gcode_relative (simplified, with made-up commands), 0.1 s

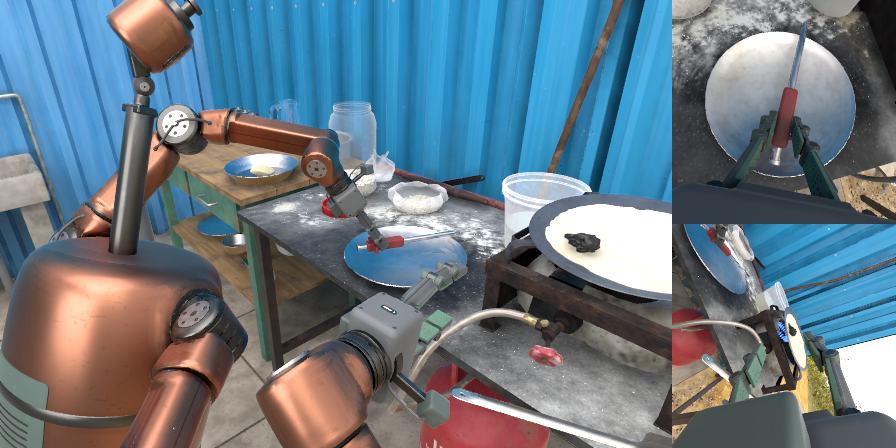R 246 -629 1052, 98 -12 -14, 13 -12 98, 69. L 643 -318 874, 38 -36 -85, -67 -74 2, 25. Camera -231 -783 1403, 74 51 -44, 55 -84 -4

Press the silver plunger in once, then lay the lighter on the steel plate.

T2 G91 G1 X0.0 Y0.0 Z0.0 A0.0 B0.0 C0.0 S0.6
